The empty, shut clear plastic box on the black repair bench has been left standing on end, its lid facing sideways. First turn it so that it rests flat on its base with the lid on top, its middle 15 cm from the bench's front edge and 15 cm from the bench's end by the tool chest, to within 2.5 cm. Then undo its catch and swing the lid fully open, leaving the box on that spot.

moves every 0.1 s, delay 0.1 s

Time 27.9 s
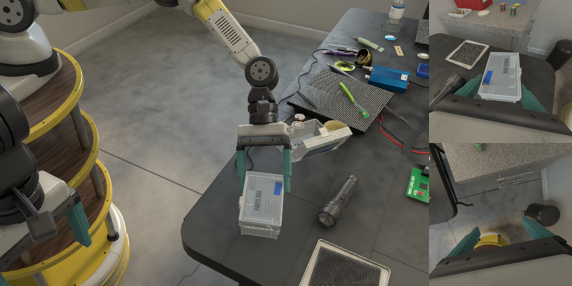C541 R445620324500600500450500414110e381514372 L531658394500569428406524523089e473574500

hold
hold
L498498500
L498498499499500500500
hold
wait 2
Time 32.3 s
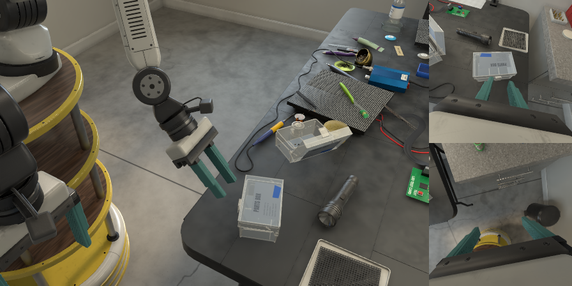C541 R445620323500600500450500414110e381514372 L510650389556578471454501411038e446525456

L500508499501484504500e491510474
L501509500501486503500
L500507500501489502500
L500505501501492502500
L500502501500496501500
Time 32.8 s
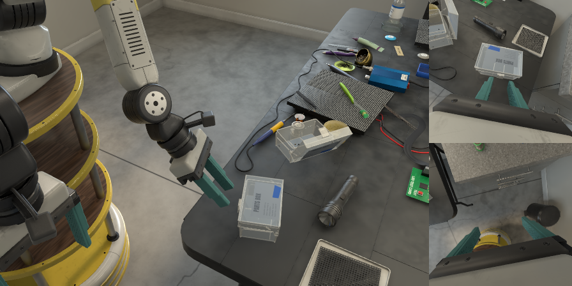C541 R445620323500600500450500414110e381514372 L510654389557581488478500402038e441528443

L500500501500498500500
hold
hold
L499500501
hold
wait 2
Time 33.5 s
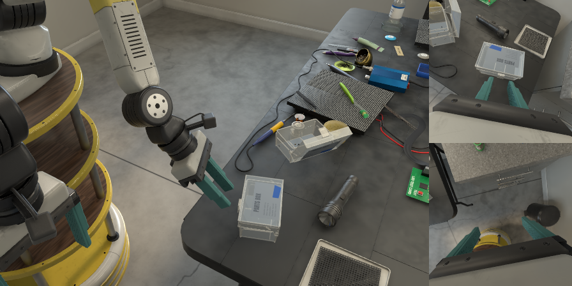C541 R445620323500600500450500414110e381514372 L510655389557582490481500402038e441529442

L500499502
hold
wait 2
L505508501500501500493
L511516500
L512517500
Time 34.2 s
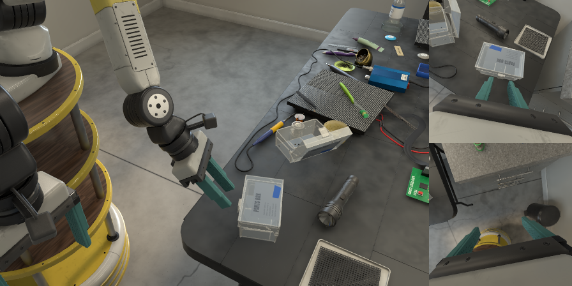C541 R445620323500600500450500414110e381514372 L511656389557582489481500402038e442531441

L509513499
L507509499499500500500
L505507500
hold
hold
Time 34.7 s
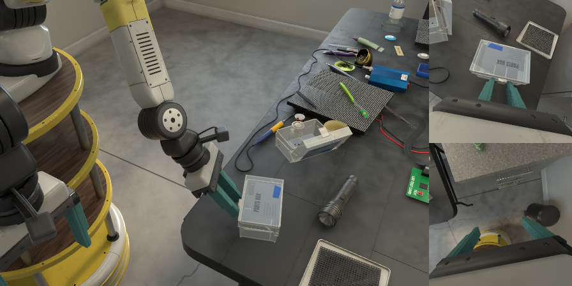C541 R445620323500600500450500414110e381514372 L517663388556582489481500402031e445537440

L499500501
L499500501500500500493
hold
hold
hold
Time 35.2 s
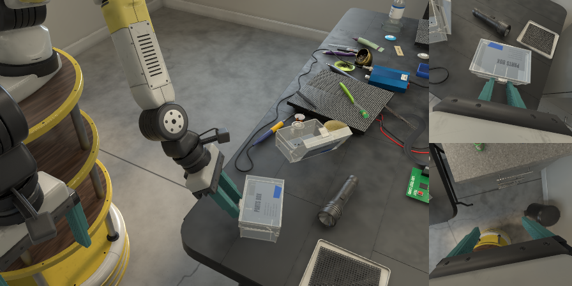C541 R445620323500600500450500414110e381514372 L517664388556582489481500402031e446538439

L499499501500500500493
hold
L499499501500500500493
hold
L500499501500500500493
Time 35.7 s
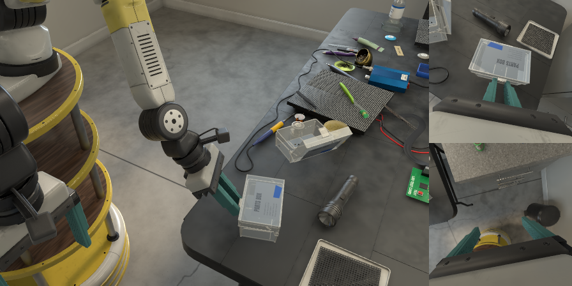C541 R445620323500600500450500414110e381514372 L517663388556582489481500402019e446538439

L500499501500500500504
hold
hold
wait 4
L498499502502500506500
L497499502503500513500
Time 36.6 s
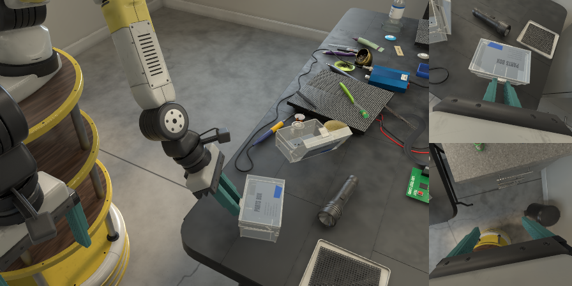C541 R445620323500600500450500414110e381514372 L517664388555583489481500402019e446538440

L498498501503500517500
L497498501503500518500
L497498502504500518500
L497497502504501517500
L498494501503501514500
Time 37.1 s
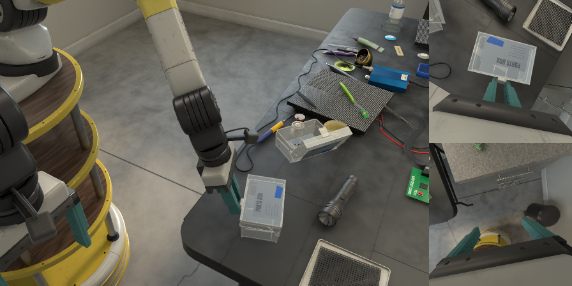C541 R445620323500600500450500414110e381514372 L516662388527596495481500402019e457545452

L498491501501500510500
L499491501501500506500
L500492501
L500494500
L500496501
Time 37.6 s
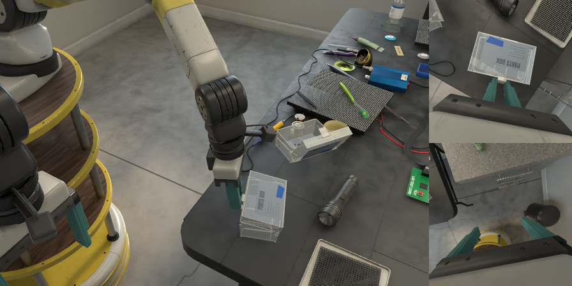C541 R445620324500600500450500414110e381514372 L515658388514599497481500402019e461551456

hold
hold
hold
L500498500499500500509
L500497500
L500496500
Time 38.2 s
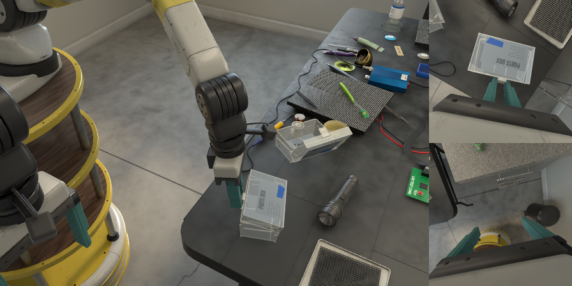C541 R445620323500600500450500414110e381514372 L516657388514599497481500402019e461551456

L500496500
L501495501500500500509
L501495501
L501495500500499500509
L501494500
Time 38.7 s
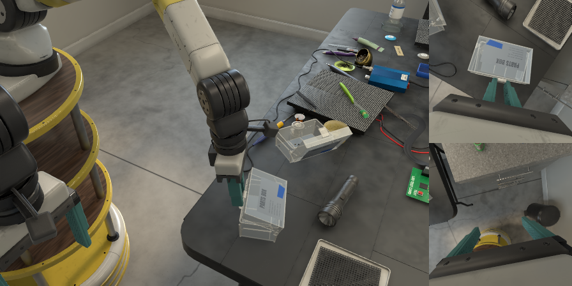C541 R445620323500600500450500414110e381514372 L516655388514599497481500402020e461550456

L502492500500500499509
L503491500499500498509
L504489500499500497509
L506487499499500496509
L509486498499500495509
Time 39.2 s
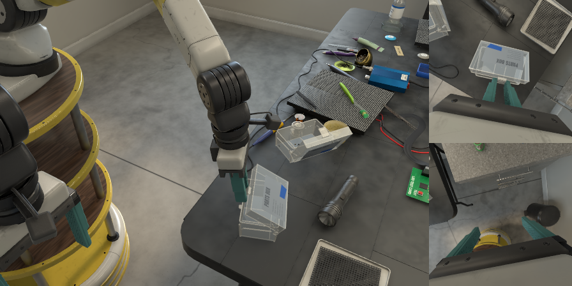C541 R445620324500600500450500414110e381514372 L519651388517598496481500402020e461548457

L511486498499500495500
L512486498499500495500e497497496
L512487498499500495500e497498495
L511490498499500496500e499502496
L510492499499500497500e501504497
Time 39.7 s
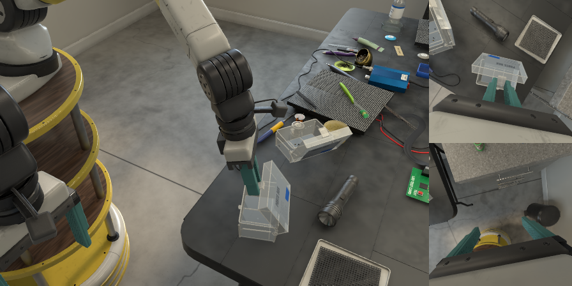C541 R445620323500600500450500414110e381514372 L525644386526597495481500402020e459545456

L508495500499500498500e501504497
L505496500499500498510
L502498500500500498508
hold
hold
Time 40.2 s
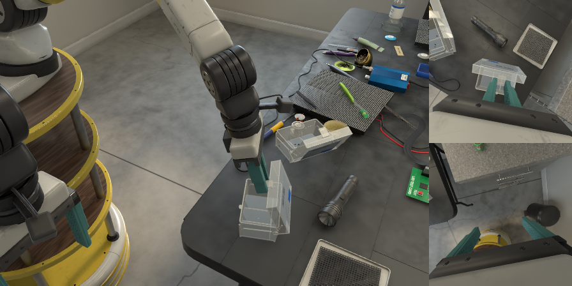C541 R445620324500600500450500414110e381514372 L528642386529596494481500402020e458545455

hold
hold
L498499501
L494501502
L492503503499500498500
L496506502498500494500
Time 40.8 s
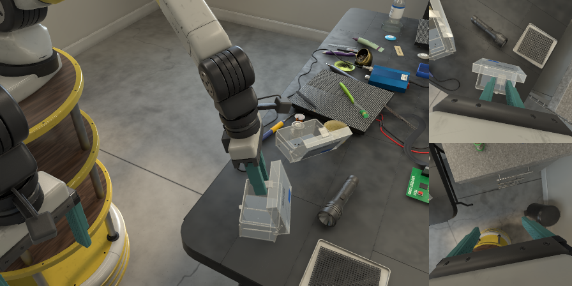C541 R445620323500600500450500414110e381514372 L527643386529596494481500402028e458544455

L502508500498500491500
L510503498498500491500
L517496497498500493500
L518494497499500494500
L516496497499500494500
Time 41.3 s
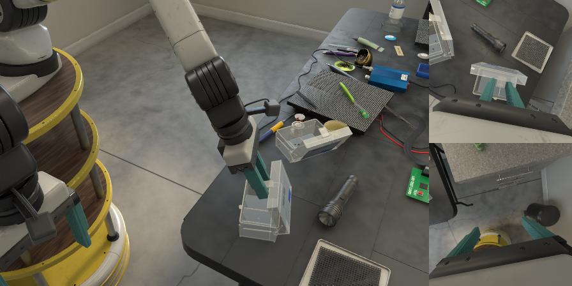C541 R445620323500600500450500414110e381514372 L531645385542591491481499402028e456541454

L514498498499500494500
L514499499499500494500
L514500497498501493500
L514501497498500494500
L513502498499500496500
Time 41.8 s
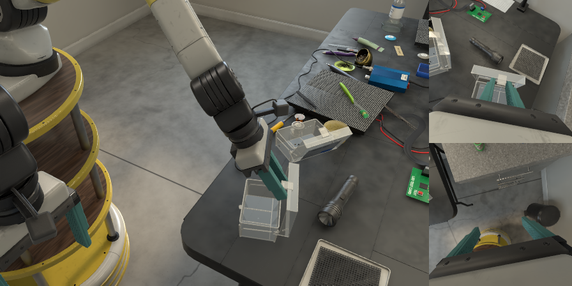C541 R445620323500600500450500414110e381514372 L540644383552585489480500402028e456543451

L512503499
L507502500
L502500500
hold
L499499501
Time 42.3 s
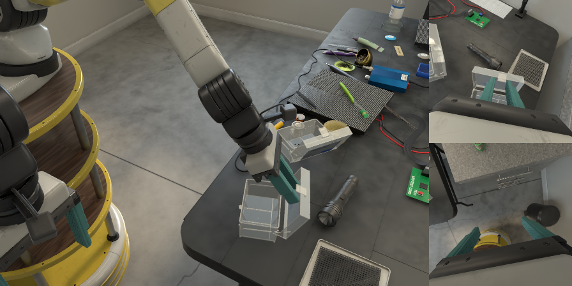C541 R445620323500600500450500414110e381514372 L545645382555583489480500402028e457547450

L497499502500500499540
L489494504500500499540
L479489505500500500540
L468484508500499500540e484471501
L462481509500499500540e479465501
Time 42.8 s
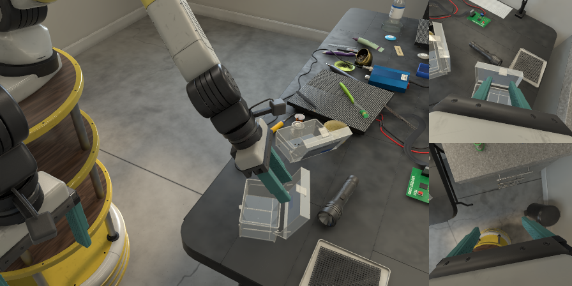C541 R445620324500600500450500414110e381514372 L539643384555583489481500402056e454542450

L461480509500500500540
L465483509500500500532
L473487507
L481490505
L490495503
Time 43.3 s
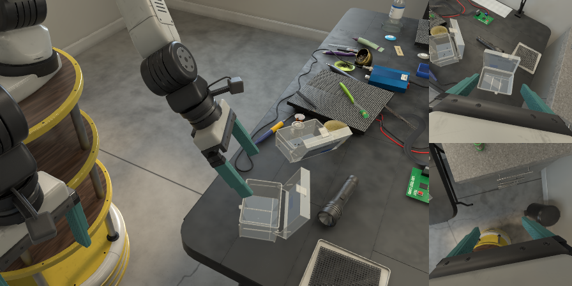C541 R445620323500600500450500414110e381514372 L521634387556582489481499402110e443524452

hold
hold
hold
L499499501
hold
